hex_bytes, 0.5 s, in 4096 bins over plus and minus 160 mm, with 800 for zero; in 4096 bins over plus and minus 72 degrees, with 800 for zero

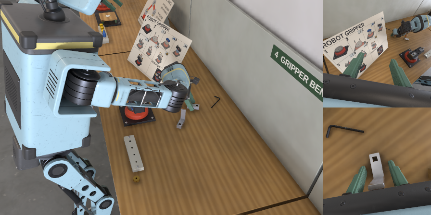R 155 920 1166, 46 88 -9, -19 0 -98, 50. L -229 569 1539, 75 57 -33, -41 0 -91, 60. Base. Camera 938, 0 63 78, 100 -1 0

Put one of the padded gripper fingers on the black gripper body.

80680080B800800800FFF800800800800800800756800800800
